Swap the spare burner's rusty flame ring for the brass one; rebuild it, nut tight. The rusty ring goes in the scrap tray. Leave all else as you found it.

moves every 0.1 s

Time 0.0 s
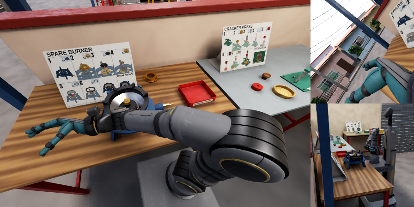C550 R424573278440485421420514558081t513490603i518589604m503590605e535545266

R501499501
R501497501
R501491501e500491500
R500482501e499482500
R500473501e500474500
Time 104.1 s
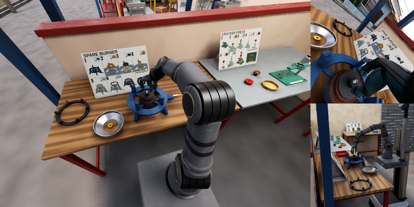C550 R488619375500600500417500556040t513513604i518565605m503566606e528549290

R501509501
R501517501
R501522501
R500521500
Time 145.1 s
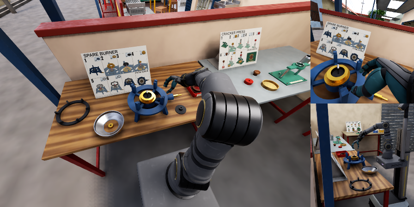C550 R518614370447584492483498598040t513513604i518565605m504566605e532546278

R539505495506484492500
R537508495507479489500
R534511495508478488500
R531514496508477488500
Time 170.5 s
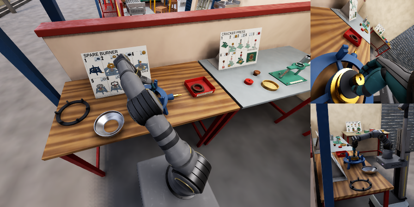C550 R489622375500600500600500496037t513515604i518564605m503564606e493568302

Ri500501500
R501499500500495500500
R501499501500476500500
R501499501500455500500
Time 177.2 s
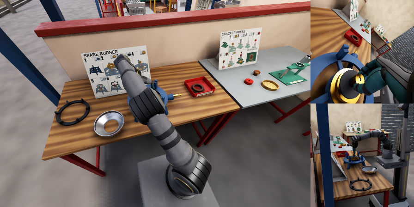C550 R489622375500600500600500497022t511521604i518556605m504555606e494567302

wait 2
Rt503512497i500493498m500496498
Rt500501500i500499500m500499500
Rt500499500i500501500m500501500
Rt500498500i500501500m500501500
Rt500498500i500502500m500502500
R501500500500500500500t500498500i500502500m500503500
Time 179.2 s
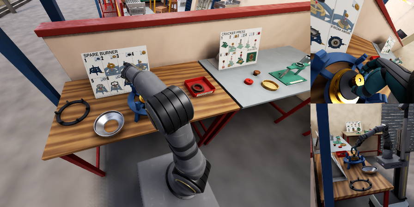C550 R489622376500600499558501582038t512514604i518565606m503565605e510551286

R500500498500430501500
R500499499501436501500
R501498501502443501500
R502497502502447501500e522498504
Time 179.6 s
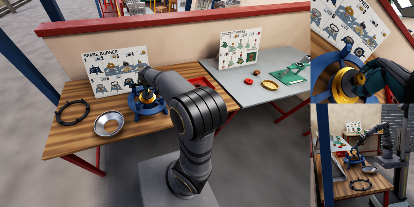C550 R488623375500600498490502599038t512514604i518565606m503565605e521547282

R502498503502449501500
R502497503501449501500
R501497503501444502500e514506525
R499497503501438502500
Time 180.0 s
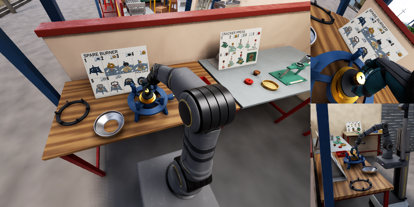C550 R489623375502600499440502580038t512514604i518565606m503565605e525547286

R499497503500431503500
R499497502500427503500
R500498502499426503500
R501498501499425503500
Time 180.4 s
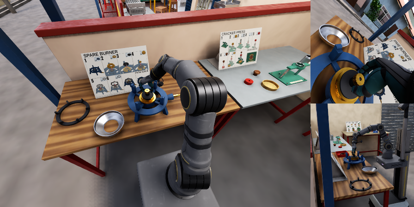C550 R488622375502600501402502518038t512514604i518565606m503565605e529553300

R501499501499425502500
R502500501499426502500
R502500501498438501500
R502501500498459500500
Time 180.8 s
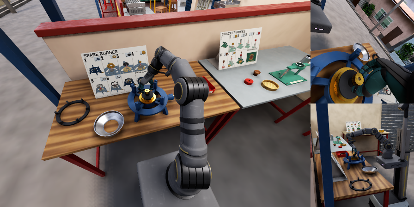C550 R488622375500600501417501444038t512514604i518565606m503565605e527567317

hold
hold
hold
hold
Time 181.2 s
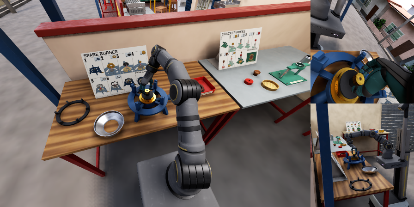C550 R489622375500600500429500430038t512514604i518565606m503565605e526572321

hold
Rt500506500i500494499m500495500
hold
Ri500494500
Rt500504500i500496500m500495500
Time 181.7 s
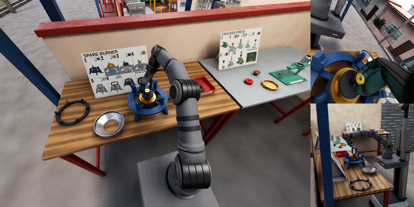C550 R489622375500600500429500430028t512519604i518559605m503560605e526572321

Rt500504500i500501500
Rt500499500m500495500
Rt501502500i499497500m500499500
Rt501510498i499492499m500498499
Rt501512497i499491498
Rt501513497i500492498m500496499
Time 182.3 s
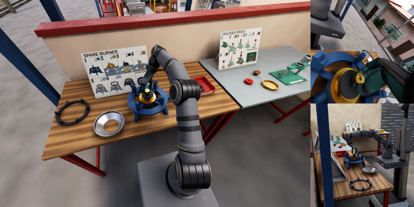C550 R489622375500600500429500430024t513521604i518558605m503557605e526572321

R501499500500512501500t501513497i500491498m500496499
R500499500500533500500t501514496i500490497m500495498
R500499500500553500500t501515496i499489497m500495498
R500499500500566500500
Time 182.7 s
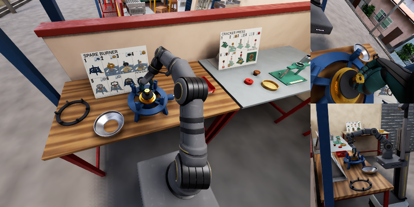C550 R488622375501600500409500458023t512522604i518557605m503556605e528566316

R501499500500572501500t501516496
R501499500500574501500t501518495i499489497
R501499501501574500500t502520494i499488497m501495499
R501500501501574500500t502521493i499487496
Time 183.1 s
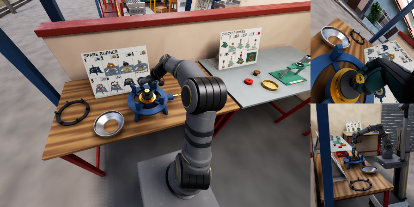C550 R488622375501600499406501534023t512521604i518557605m503556605e529553299

R501500501501570500500t503521493
R501500501501564500500
R501500501501558501500m500494498e487492470
R501499501501554501500
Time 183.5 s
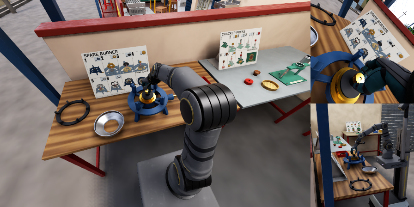C550 R489623375501600499449501586022t512522604i518558605m503556605e526547286

R500499501501551501500e484498485
R500500501501551500500
R500500501501556500500e474503497
R501499502501563499500
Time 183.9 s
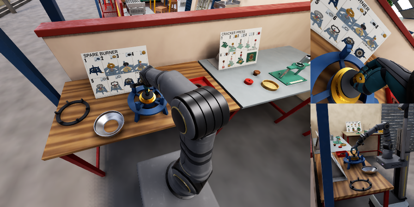C550 R488623375499600498502502600022t512523604i518558605m503557605e521547282

R501499502502570498500
R501499502502573498500
R501499502502575497500
R501499502501575498500
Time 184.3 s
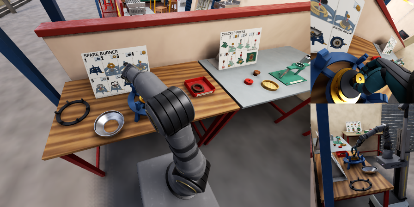C550 R489622376499600500571501570022t512522604i518557605m503556605e508552287

R501499501500575498500
R501499501500574499500
R501500500499559499500
R501500500499537499500
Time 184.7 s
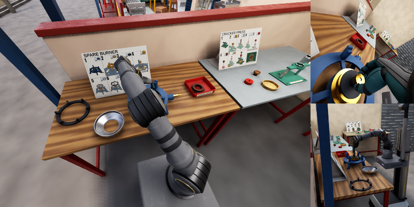C550 R489622376499600501600501506022t510521604i518556605m503556605e495564298

hold
hold
hold
Rt506521494
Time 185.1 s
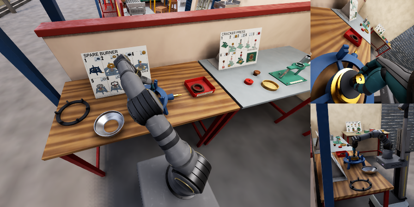C550 R489622375500600500600500496022t511521604i518556605m503556605e493568302

Rt505519495i499489497
R501499500t502509498i500495499m500498499
Rt499500500i500501500m500501500
Rt499499500
Rt499499500i500501500m500502500
Rt500498500i500502500m500502500
Rt500497500i500504500m500504500
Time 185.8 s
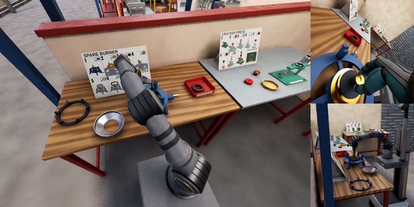C550 R489622375500600500600500496027t511519605i518559605m503558605e493568302

Rt501494500i500506500m500506500
Rt502496500i500504500
Rm501503500
Rt501500500
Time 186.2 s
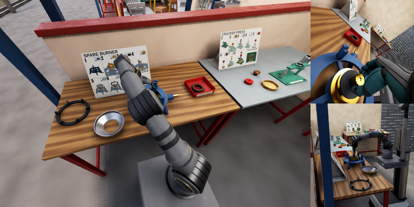C550 R489622375500600500600500496037t512514605i518564605m503564605e493568302

R501500500500485500500
R501500500500463500500
R501499500500444500500
R500499499500432500500
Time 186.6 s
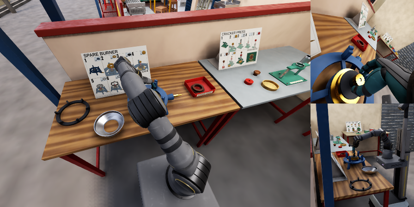C550 R489622376500600500597500524037t512514605i518564605m504564605e496562296

R500500499500427500500
R500500499500426500500
R499500499500426500500
R499500499500427500500
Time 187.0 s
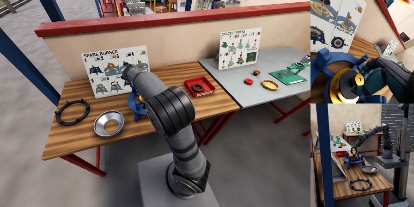C550 R489623376500600499553501585037t512514605i518564605m504564605e510550285

R500500499501432501500
R501499500501438501500
R502498501502444501500e527496499
R502497502502447501500
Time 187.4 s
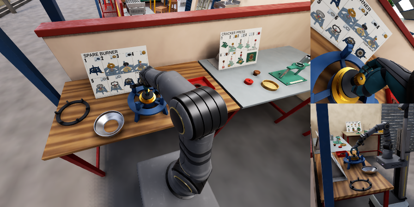C550 R488623375500600498485502599037t512514605i518564605m504564605e521547282

R502497503502449501500e518501512
R501497503501449501500
R500497503501443502500
R499498502500436502500
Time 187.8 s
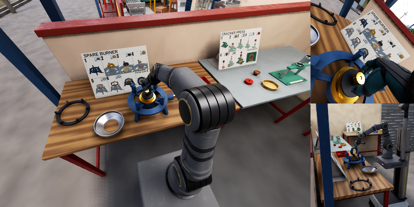C550 R489623375502600499436502577037t512514605i518564605m504564605e526548287

R499498502500430503500
R499498502500427503500
R500498502499426503500
R501498501499425503500
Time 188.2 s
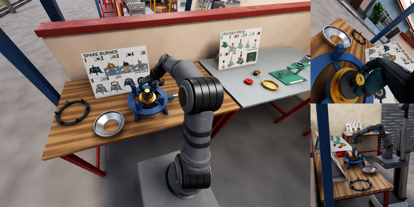C550 R488623375502600501401502512037t512514605i518564605m504564605e528554301

R502499501499425502500
R503500501499427501500
R503500500499444501500
R502500500498466500500
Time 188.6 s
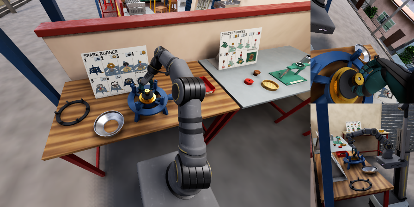C550 R488622375500600501420501440037t512514605i518564605m504564605e526568318

hold
hold
R501500500
hold
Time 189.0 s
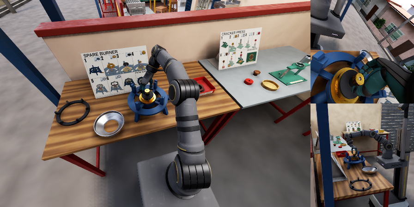C550 R489622375500600500429500430037t512514605i518564605m504564605e525572321

Rt500502500i500498500m500498500
Rt500506500i500495500m500495500
hold
Rt500505500i500495500m500495500
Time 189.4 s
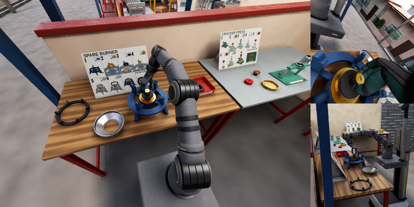C550 R489622375500600500429500430028t512519605i518560605m504559605e524572321

Rt500505500i500495500m500495500
Rt500505500i499500500m500495500
Rt500502500i500498500m500499500
Rt501510497i499493498m500498498
Rt502515496i500489497m500496498
Rm500495498
R501499500500501500500i500489497m500494498
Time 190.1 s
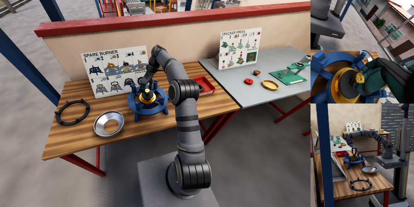C550 R489622375500600500429500430023t512522604i518558605m504557605e525572321

R500499500500517500500m500495499
R500499500501539500500
R501499500500558500500
R501499500500568500500
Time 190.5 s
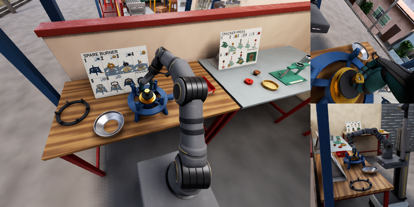C550 R488622375501600500407501463023t512521605i519557605m503556605e527564315

R501500500500573501500t501516495
R501500500500574501500t502518494i498489497m500495498
R501500500501574500500t502521494i498488497
R501500500501574500500t503522493i499488496m500494498
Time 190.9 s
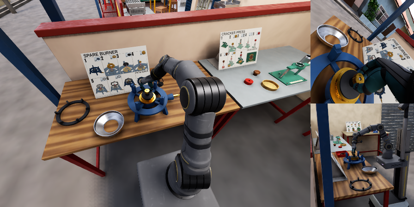C550 R488623375501600499408501539022t512521604i518557605m503556605e528552298

R501500500501569500500i499487496
R501500500501562500500t503521493
R501499500501556501500
R500500500501552501500e486496480
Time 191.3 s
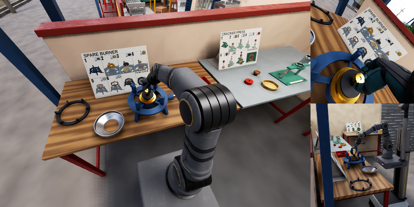C550 R489623375501600499453502588022t512523604i518558605m503556605e526547285

R500500501501551500500
R499500501501552500500
R500499501501559499500
R500499502502565498500e464509506
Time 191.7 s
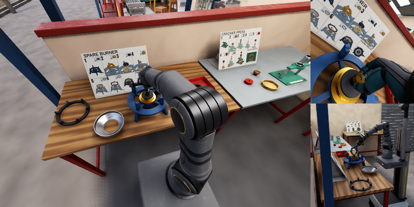C550 R489623375498600498508503600022t512523604i517558605m503557605e520547282

R500499502502571498500
R501499502502573497500
R501499502501574497500
R501499502501575497500
